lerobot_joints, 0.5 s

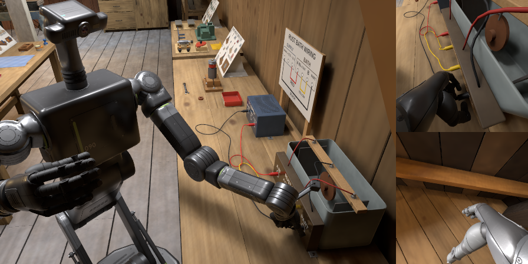R joints 50 83 -37 133 -35 -10 -160, 404 -179 522, 25 96 9, 86 -26 43, 96, tips 15 -12 123, 21 106 124, 4 106 125, -13 107 122, -28 104 102. L joints 50 2 -1 53 -26 -103 148, 599 331 45, 49 13 -86, 75 -57 34, 17, tips 17 -25 107, 17 -69 107, 6 -43 71, -10 -40 62, -21 -40 56. Torso joints 358. Base. Camera 831 -324 840, -60 58 -55, 71 70 -3
{"right_j1.pos": 50.4, "right_j2.pos": 83.1, "right_j3.pos": -37.0, "right_j4.pos": 133.3, "right_j5.pos": -34.6, "right_j6.pos": -10.4, "right_j7.pos": -159.6, "right_grip.pos": 100, "right_thumb_x.pos": 15.0, "right_thumb_y.pos": -12.0, "right_thumb_z.pos": 123.1, "right_index_x.pos": 21.1, "right_index_y.pos": 105.7, "right_index_z.pos": 124.2, "right_middle_x.pos": 4.0, "right_middle_y.pos": 106.3, "right_middle_z.pos": 125.3, "right_ring_x.pos": -12.5, "right_ring_y.pos": 106.7, "right_ring_z.pos": 121.6, "right_little_x.pos": -28.1, "right_little_y.pos": 104.4, "right_little_z.pos": 102.2, "left_j1.pos": 49.5, "left_j2.pos": 1.6, "left_j3.pos": -0.9, "left_j4.pos": 52.6, "left_j5.pos": -25.9, "left_j6.pos": -103.5, "left_j7.pos": 147.7, "left_grip.pos": 17, "left_thumb_x.pos": 17.2, "left_thumb_y.pos": -24.5, "left_thumb_z.pos": 106.6, "left_index_x.pos": 17.3, "left_index_y.pos": -68.7, "left_index_z.pos": 107.4, "left_middle_x.pos": 6.3, "left_middle_y.pos": -43.4, "left_middle_z.pos": 70.6, "left_ring_x.pos": -9.9, "left_ring_y.pos": -40.4, "left_ring_z.pos": 62.3, "left_little_x.pos": -21.4, "left_little_y.pos": -40.0, "left_little_z.pos": 55.6, "t1.pos": 358.4, "forward.pos": 0.0, "left.pos": 0.0, "turn_left.pos": 0.0}

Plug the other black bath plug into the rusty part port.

{"right_j1.pos": 50.6, "right_j2.pos": 83.1, "right_j3.pos": -37.1, "right_j4.pos": 133.3, "right_j5.pos": -34.4, "right_j6.pos": -10.4, "right_j7.pos": -159.7, "right_grip.pos": 100, "right_thumb_x.pos": 14.9, "right_thumb_y.pos": -12.0, "right_thumb_z.pos": 123.1, "right_index_x.pos": 21.1, "right_index_y.pos": 105.6, "right_index_z.pos": 124.3, "right_middle_x.pos": 3.9, "right_middle_y.pos": 106.3, "right_middle_z.pos": 125.3, "right_ring_x.pos": -12.6, "right_ring_y.pos": 106.7, "right_ring_z.pos": 121.6, "right_little_x.pos": -28.1, "right_little_y.pos": 104.3, "right_little_z.pos": 102.2, "left_j1.pos": 50.9, "left_j2.pos": 9.5, "left_j3.pos": -18.1, "left_j4.pos": 52.7, "left_j5.pos": -7.0, "left_j6.pos": -106.0, "left_j7.pos": 156.2, "left_grip.pos": 17, "left_thumb_x.pos": 17.1, "left_thumb_y.pos": -25.2, "left_thumb_z.pos": 106.3, "left_index_x.pos": 17.2, "left_index_y.pos": -69.0, "left_index_z.pos": 107.3, "left_middle_x.pos": 6.3, "left_middle_y.pos": -43.2, "left_middle_z.pos": 73.7, "left_ring_x.pos": -9.8, "left_ring_y.pos": -40.0, "left_ring_z.pos": 65.8, "left_little_x.pos": -21.7, "left_little_y.pos": -39.9, "left_little_z.pos": 59.1, "t1.pos": 358.0, "forward.pos": 0.1, "left.pos": 0.0, "turn_left.pos": 0.0}
